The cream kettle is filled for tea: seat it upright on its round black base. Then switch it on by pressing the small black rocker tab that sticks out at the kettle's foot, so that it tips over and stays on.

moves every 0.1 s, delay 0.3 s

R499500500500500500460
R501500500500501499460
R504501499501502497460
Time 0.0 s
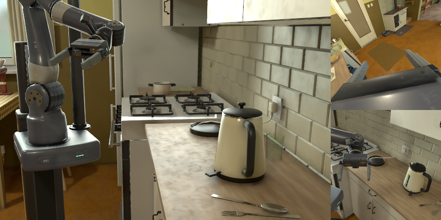C513 R429526507453537420413497550110e384472580

R508504498501504494460
R513506498502507491465
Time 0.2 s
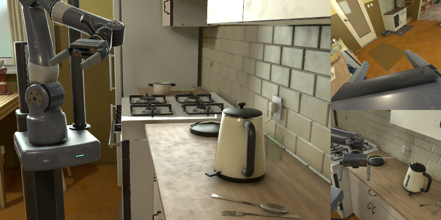C513 R430527507453537420414498550098e385472580

R518508498503510488500
R521509497503511486500
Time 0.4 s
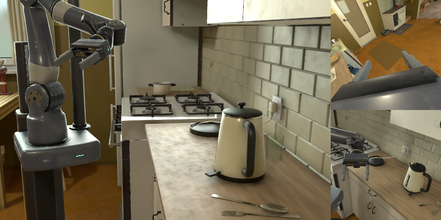C513 R431527507452539421414500552085e385472580

R522509497503511486500
R522509497503511486500
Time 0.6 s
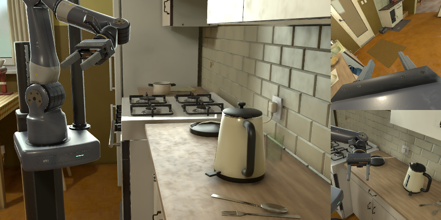C513 R435529506450546426419507559062e391472577

R523509498504511485500
R523509498504511485500
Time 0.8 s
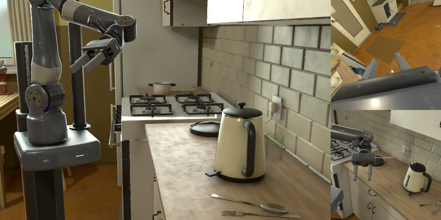C513 R441531506449553432426514566054e397472575

R523509497503512485500
R523509497503512485500
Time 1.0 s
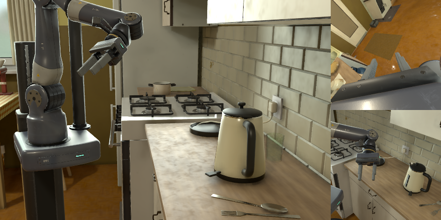C513 R446533505450560437434520572054e401473573

R523509497503511485500
R523509498503511485500
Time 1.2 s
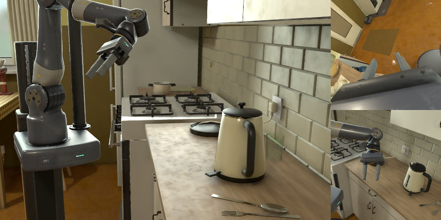C513 R451535505452567444443525578054e405473571

R524508498503511485500
R525508497503511485500
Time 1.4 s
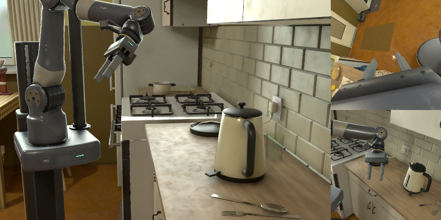C513 R457537504455574449453529583054e409474569

R525509497504511485500
R524508497504512485500
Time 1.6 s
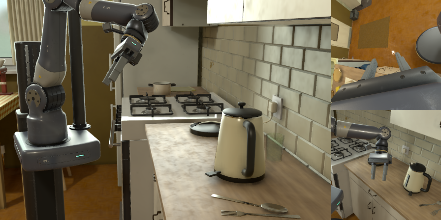C513 R462539504460579455464532588054e412475567

R524508497503512485500
R524508498503511485500
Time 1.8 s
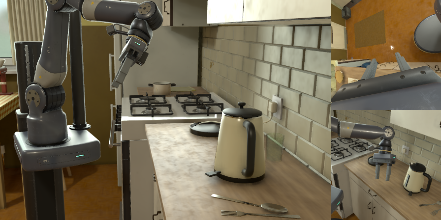C513 R466540503464584459473533590054e413476566

R524507498503511485500
R525507497503511485500
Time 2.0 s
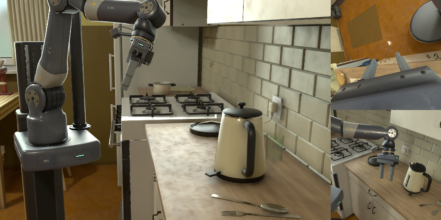C513 R472542502470588464485533593054e416477564

R525507497504512486500
R524508497505513487500
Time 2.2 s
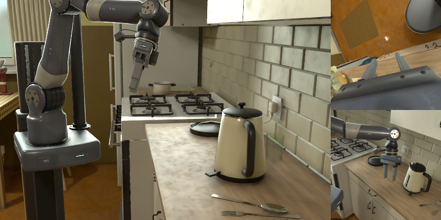C513 R478544502477592469497532595054e418478562

R524507497506513488500
R524507498507513489500
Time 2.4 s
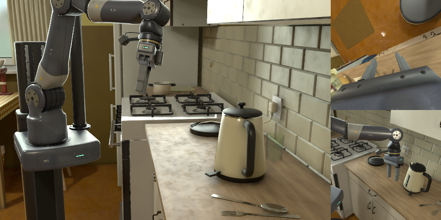C513 R484546501485595473508529595054e420479560

R524507499508514491500
R524506498509514491500
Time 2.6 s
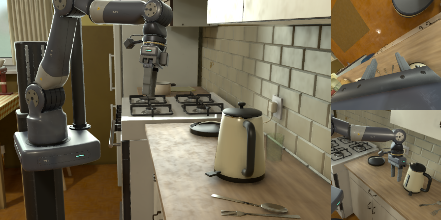C513 R489548500492597478520524595054e422480558

R524506497509514491500
R523506498509514491500
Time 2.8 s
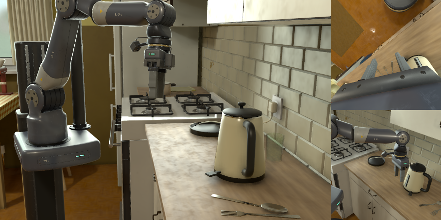C513 R495549500497599484532516593054e425482556

R524506498509514492500
R524506498509515492500
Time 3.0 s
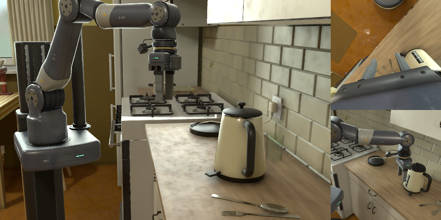C513 R502551499504600493545505589054e430486551

R524506498508515491500
R525506498508514491500
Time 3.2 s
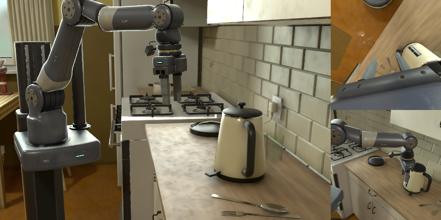C513 R506552499508600498552498585054e431488549

R524505498509514491500
R524505497509515491500
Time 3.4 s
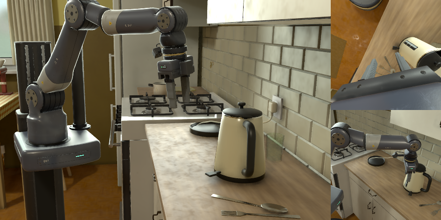C513 R513554498516599504563487576054e435492545

R525505497509515491500
R525505497509514491500
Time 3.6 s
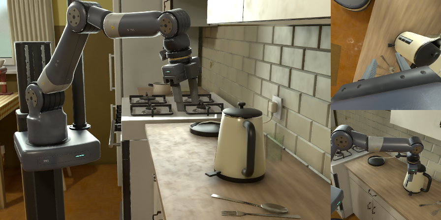C513 R519555498523597509570477568054e438495543

R524505497509514491500
R524504496508514491500
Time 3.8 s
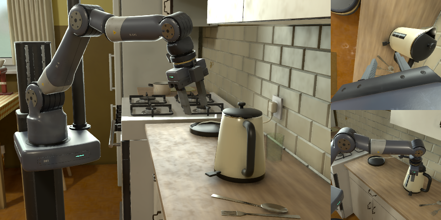C513 R523556497529595511574470560054e439496542

R525504496508515491500
R524504497509515491500
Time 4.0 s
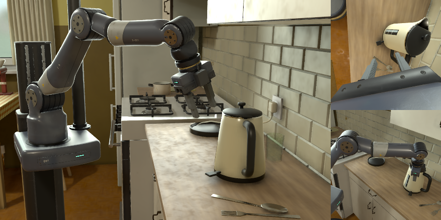C513 R529558496536592514578462550054e440499539

R524505496509514491500
R525505496509514491500
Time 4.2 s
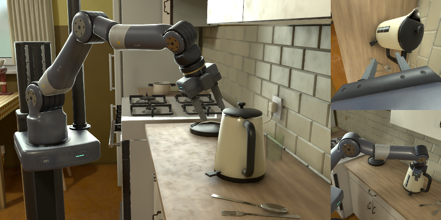C513 R535559495544589516580454538054e442501538

R523503496508514492500
R520502497507513493500
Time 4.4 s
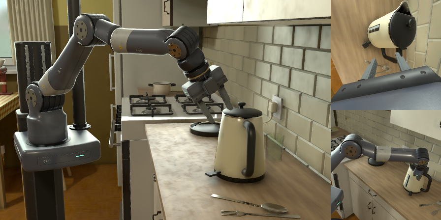C513 R542560494553583517580444523054e444504536

R515502497505509494500
R510501498504506496500
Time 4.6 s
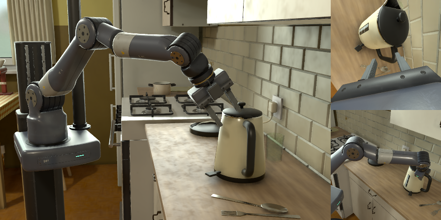C513 R546561493558580517579440513054e445506535

R504499499502503497500
hold
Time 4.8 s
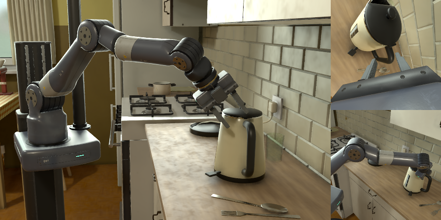C513 R551562492563576515576436503054e446507535

R498499501
hold
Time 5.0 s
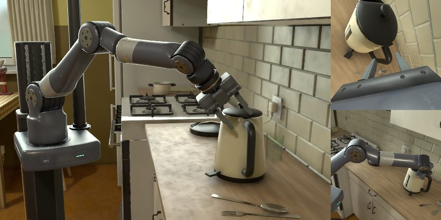C513 R553562492566573515574433498054e447509534

hold
hold
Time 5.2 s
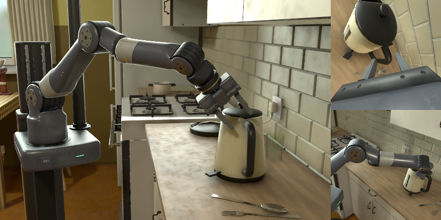C513 R553562492567573514574433498054e447508534

hold
R497497501
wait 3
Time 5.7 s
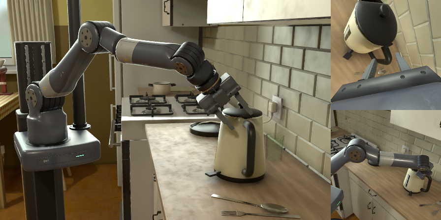C513 R553563492566573515574433498054e447508534

R502502502
R506506503
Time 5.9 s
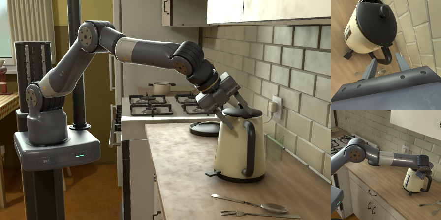C513 R552562492566573514574433498054e447508535

R513513505
R518519506
R521521507499500500500
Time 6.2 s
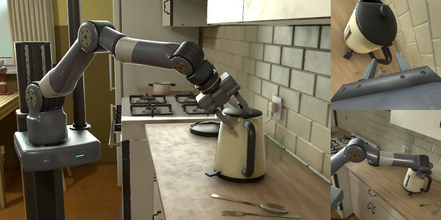C513 R554563493566573515574433499054e448509535

R520520507
R517517506
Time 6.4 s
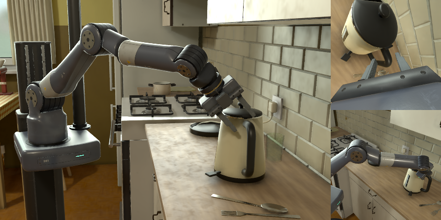C513 R556565493566573515574433498054e450511534

R512512505
R507507504
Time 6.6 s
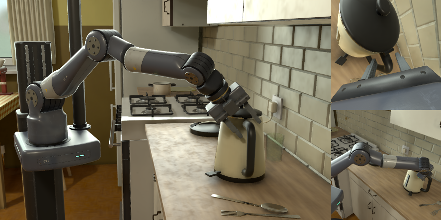C513 R561570495566574514574433499054e453516534

R503504502
hold
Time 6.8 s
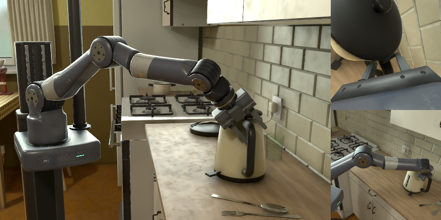C513 R565575496566574514574433499054e456521534

hold
R498499501500500499460
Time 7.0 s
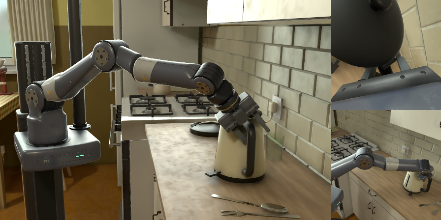C513 R567577496566574514574433499054e458523534

R498499501500500499460
R499499501500500500460
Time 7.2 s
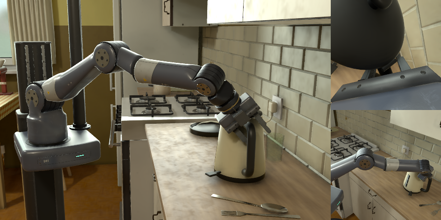C513 R568577496566574514574433499054e458523534

R499498500500500500460
R498499500500500500466
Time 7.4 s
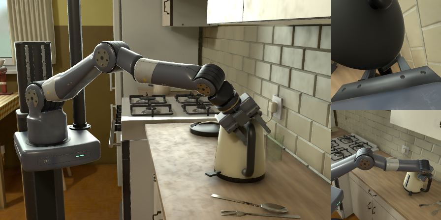C513 R567577497567573514574433499047e458523534

R498499500
R498498500
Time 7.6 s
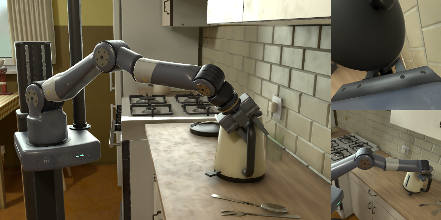C513 R568577497567573514574433499034e458523534

R499496500
R499492500
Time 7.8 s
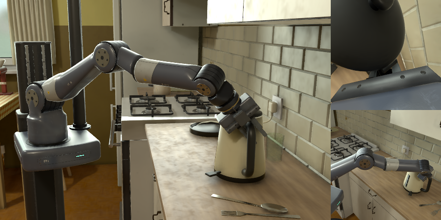C513 R568577497566573514574433500025e458523534

R499486500502501500500
R498478500
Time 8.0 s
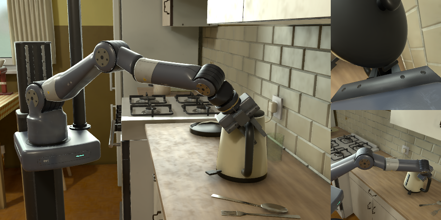C513 R568577497566574513574433500024e458523535

R497473500502500499500
R497474502
